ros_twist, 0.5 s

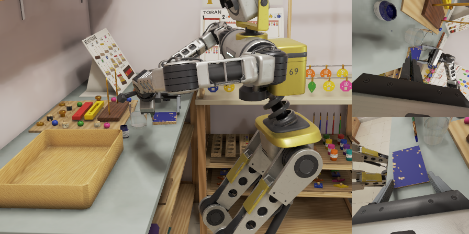R 300 -301 17, 13 73 -67, 98 -18 0, 89. L 378 -98 99, -12 -76 -64, -11 -63 77, 5. Base. Camera 506 1539 591, -13 -94 -31, -99 14 -4

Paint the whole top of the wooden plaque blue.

right_twist: {linear: {x: 0.000, y: 0.000, z: 0.000}, angular: {x: 0.00, y: 0.00, z: 0.00}}
right_gripper: {position: 0.079}
left_twist: {linear: {x: 0.005, y: 0.005, z: 0.101}, angular: {x: 0.32, y: -0.05, z: 0.00}}
left_gripper: {position: 0.000}
cmd_vel: {linear: {x: 0.000, y: 0.000}, angular: {z: 0.000}}
